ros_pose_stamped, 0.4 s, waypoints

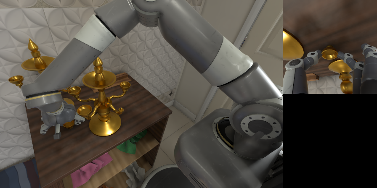R 561 392 35, 35 -12 -93, 40 91 3, 43, tips 0 -35 175, 30 99 175, 0 31 177, -30 105 171. Base. Camera 57 399 571, 59 -50 -63, -59 -80 8
pose: {position: {x: 0.5608, y: 0.3924, z: 0.0353}, orientation: {x: 0.205, y: 0.960, z: -0.023, w: 0.189}}
gripper: {position: 0.0426}
thumb: {thumb_x: 0.0000, thumb_y: -0.0349, thumb_z: 0.1753}
index: {index_x: 0.0303, index_y: 0.0988, index_z: 0.1746}
middle: {middle_x: 0.0000, middle_y: 0.0310, middle_z: 0.1774}
ring: {ring_x: -0.0303, ring_y: 0.1054, ring_z: 0.1714}
base: {forward: 0.0000, left: 0.0000, turn_left: 0.000}

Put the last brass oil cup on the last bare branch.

pose: {position: {x: 0.5482, y: 0.4009, z: 0.0523}, orientation: {x: 0.205, y: 0.960, z: -0.023, w: 0.189}}
gripper: {position: 0.0283}
thumb: {thumb_x: 0.0000, thumb_y: -0.0204, thumb_z: 0.1715}
index: {index_x: 0.0303, index_y: 0.0945, index_z: 0.1762}
middle: {middle_x: 0.0000, middle_y: 0.0099, middle_z: 0.1709}
ring: {ring_x: -0.0303, ring_y: 0.1007, ring_z: 0.1743}
base: {forward: 0.0001, left: 0.0000, turn_left: 0.000}
